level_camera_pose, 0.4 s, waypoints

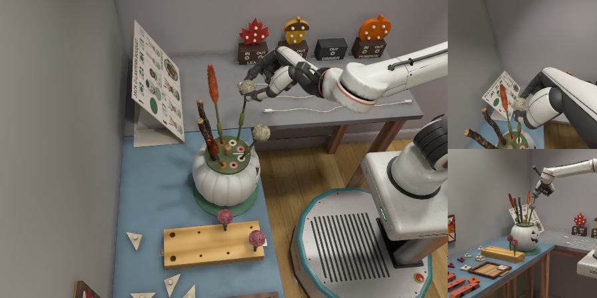R 85 635 655, -69 72 9, 0 -13 99, 17, tips 21 41 177, 21 93 178, 10 64 89, -14 61 80, -31 59 72. Base. Camera 1057, 2 81 59, 100 -3 0
R521659414431572509500487599017t500500500i500500500m500500500r500500500l500500500 B500500500

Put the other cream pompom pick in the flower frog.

R521663419432572510502488599001t500513497i502488497l501500500
